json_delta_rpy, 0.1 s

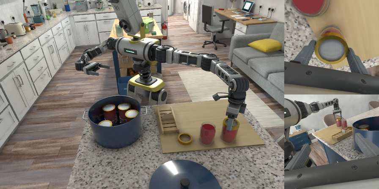R 297 -92 1129, -16 99 0, 99 16 1, 104. L 230 728 1028, 0 0 -100, -99 -12 0, 72. Base. Camera 1036 888 1664, -64 -56 -53, -63 78 -7

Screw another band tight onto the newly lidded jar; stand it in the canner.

{"left": {"position": {"x": -0.3, "y": 0.5, "z": -0.2}, "rotation": {"roll": 0.1, "pitch": 0.0, "yaw": -12.1}, "grip": 0.56}}
